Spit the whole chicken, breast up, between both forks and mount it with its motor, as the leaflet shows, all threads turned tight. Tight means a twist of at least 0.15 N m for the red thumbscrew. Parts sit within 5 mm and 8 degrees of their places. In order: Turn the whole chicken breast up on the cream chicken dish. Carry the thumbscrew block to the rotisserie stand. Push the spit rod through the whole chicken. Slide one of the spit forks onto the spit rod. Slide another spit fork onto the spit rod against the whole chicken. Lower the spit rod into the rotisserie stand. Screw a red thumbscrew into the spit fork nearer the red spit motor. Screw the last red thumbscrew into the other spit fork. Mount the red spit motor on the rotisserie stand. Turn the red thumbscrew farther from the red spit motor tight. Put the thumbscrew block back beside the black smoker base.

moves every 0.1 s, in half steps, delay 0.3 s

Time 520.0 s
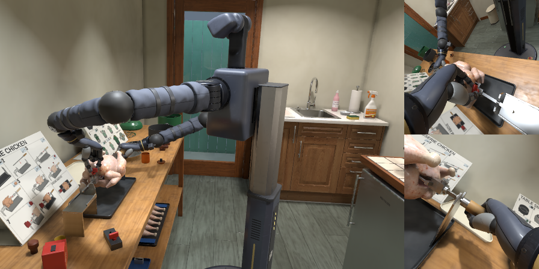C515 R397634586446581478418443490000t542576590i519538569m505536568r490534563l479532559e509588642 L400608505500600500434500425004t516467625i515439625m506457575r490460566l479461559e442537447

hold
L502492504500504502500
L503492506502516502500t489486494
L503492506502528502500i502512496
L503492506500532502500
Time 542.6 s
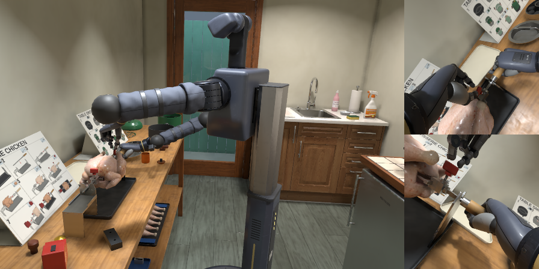C515 R397634586444580478420441489000t543577590i519538569m505536567r490534562l479532559e509588641 L402604560501600500593499462002t515466624i516440626m506456574r490459566l479461560e429543469

L502520500498500498500
L502518500498510500500
L502514500500518500500
L500506502500518500500
L500502502500510500500
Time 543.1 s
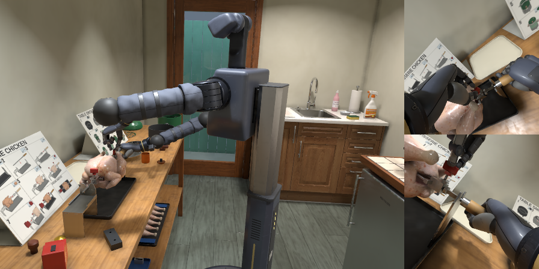C515 R397634586444580478420441489000t543577590i519538569m505536567r490534562l479532559e509588641 L402607560500600499600500492002t515466624i516440626m506456574r490459566l479461560e426547478

hold
hold
R502494500 L502498502500546500500
R502494500486498503500 L502498500500590500500e524476437
R500494500486498505500 L502498498502596500500
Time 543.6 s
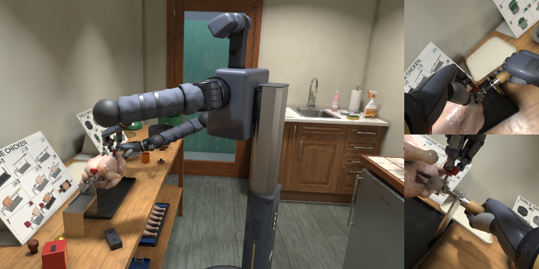C515 R397634586444580478420441489000t543577590i519538569m505536567r490534562l479532559e509588641 L402608560500600500598500482002t515466624i516440626m506456574r490459566l479461560e427548476

R500492500486496505500 L502498500502586498500t499500500e516470460
R502494500486496505500 L502500502500580500500
R500494500486498505500 L500498502502574500500i500502499
R502494500 L500498500502568500500t497499499
R502494500486498503500 L498498500502566500500
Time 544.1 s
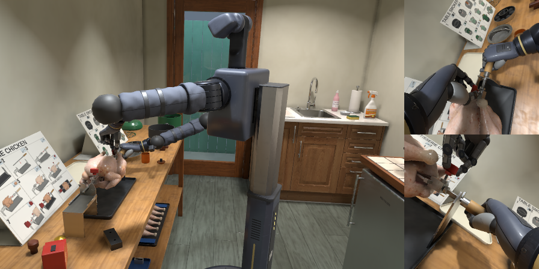C515 R397633586442578478422439489000t543577590i519538569m505536567r490534562l479532559e510590640 L403608560501600499561499421003t517466625i516439626m506456574r490459566l479461560e431542465

L498498502500568500500t497499500
L500498502500570500500i500502500e492526521
L500498504502574500500t499497499i501504499r500500499e491542529
L500498502502586500500t499492497i501508497m500500497r500500497l500499498
L500498502500600500500l501500497
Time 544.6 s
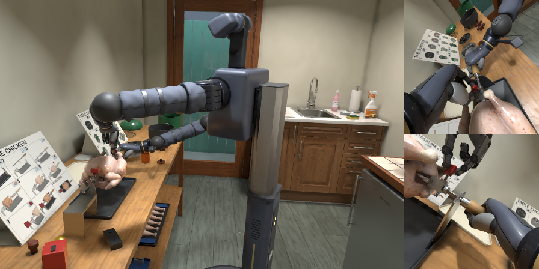C515 R397633586440577479423437489000t543577590i519538569m505536567r490534562l479532559e511592639 L403608560500600499501499400003t516467625i516440625m506456574r490459566l479461560e431541465

L500498504500608500500t499493498i501506498m500500497r500500497l501499497
L502498504500612498500t499491497i501508498m500500497r500500497l501499497
L502496504500612498500t500487496i502511497m500500497r500500497e477498611
L500496504500610500500m500500497r500500497l500500498
L500496504498610502500t499490497i501508497m500500497r500500497l500500498
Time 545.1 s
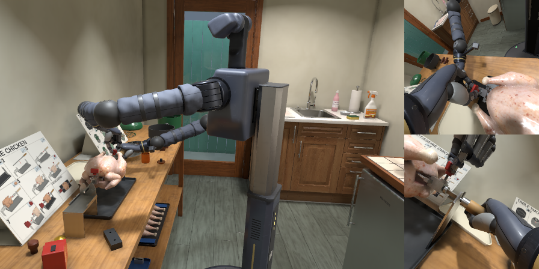C515 R397633586440577479423437489000t543577590i519538569m505536567r490534562l479532559e511592639 L403609560500600500424500435000t517465624i516443624m506456571r490459563l479460556e426549480

L502496504498602500500t499494498i501506498m500500497l500500498
L502488504498548500500t499496499i501504499m500500497r500499498l500499498
L500480504498482500500t498498499i500502499
L500476502498432500500t498499499i500502499m499500500r500499500l500500501
L502478500500404500500t499500500i500501500m500500502r500500502e502498419
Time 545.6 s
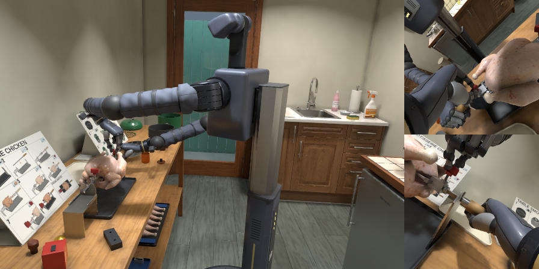C515 R397633586440577479423437489000t543577590i519538569m505536567r490534562l479532559e511592639 L403608560500600501403500524000t517463624i516443625m507456566r490459559l479460553e423549506

L502486500500394500500m500500503r500500503l500501503
L500494500500390500500t500503501i500497501m500500508r500501507l500502506
L500500502500390500500
L502500502500390500500i499498500m500500505e530492398
L502500502502396500500
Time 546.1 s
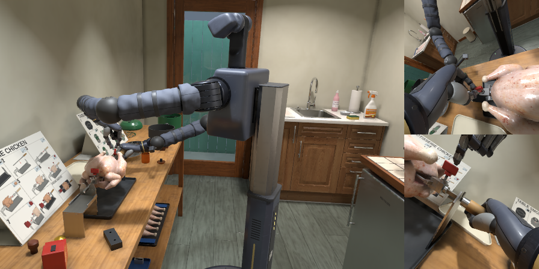C515 R397633586440577479423437489000t543577590i519538569m505536567r490534562l479532559e511592639 L403604560500600500412500452000t515463624i516443625m506456568r490459560l478460555e424549492

L502498502502404502500
L502500502500412500500
L502500502500420500500
L502500502500426500500
L502500504500426500500e509504485
